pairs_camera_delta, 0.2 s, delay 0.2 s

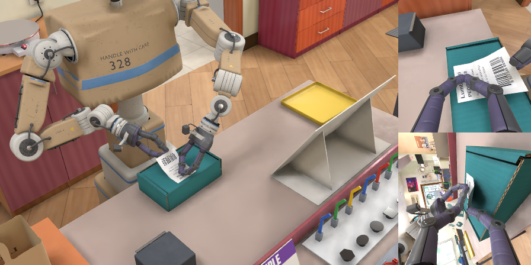R -114 61 1484, 87 47 -12, -21 59 78, 12, tips 0 -15 146, 0 13 146. L -51 120 1454, -50 86 13, -56 -43 70, 0, tips 0 5 145, 0 -5 146. Base. Camera 1846, -5 -80 -60

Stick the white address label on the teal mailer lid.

R: position x=-8 y=-2 z=+0 rotation rx=+0.0 ry=-1.8 rz=-1.3 grip=+1 thumb thumb_x=+0 thumb_y=+0 thumb_z=+0 index index_x=+0 index_y=+1 index_z=+0 | L: position x=+1 y=-3 z=-2 rotation rx=+0.2 ry=+0.1 rz=-0.5 thumb thumb_x=+0 thumb_y=-12 thumb_z=-7 index index_x=+0 index_y=+21 index_z=-13 | base forward=+0 left=+0 turn_left=+0.0
